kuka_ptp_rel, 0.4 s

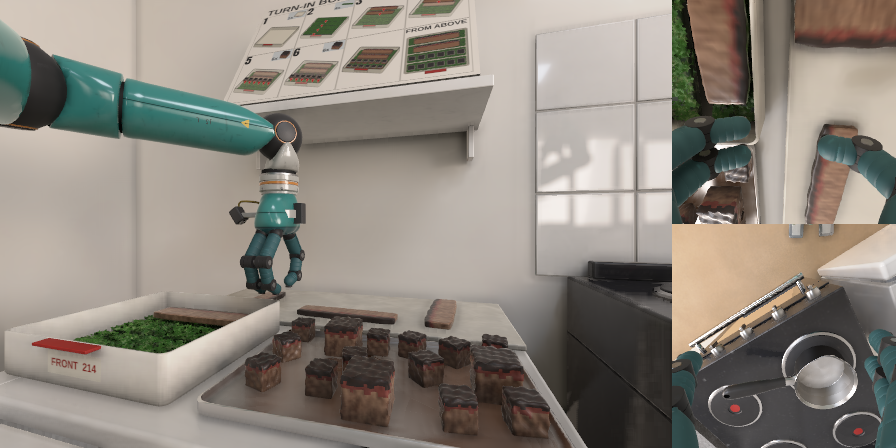R joints 133 76 -61 106 125 -115 -19, 389 -204 1169, 0 0 -100, 0 100 0, 126, tips 0 -75 146, 12 74 147, -12 74 147. L joints 59 101 -36 96 -79 86 43, 452 489 905, 0 -1 -100, 89 45 -1, 47, tips 0 33 129, 12 -31 131, -12 -31 131. Torso joints 406. Base. Head 46 0. Camera 162 65 1007, 70 72 0, 72 -70 0

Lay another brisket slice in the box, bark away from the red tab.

R: PTP_REL {A1 0.25, A2 -0.12, A3 0.06, A4 -0.12, A5 0.08, A6 -0.16, A7 0.15}
L: PTP_REL {A1 13.39, A2 -16.70, A3 -4.34, A4 -11.27, A5 -10.47, A6 8.30, A7 1.61}
L: GRIP(45.9)
SET_torso({t1 -0.8})
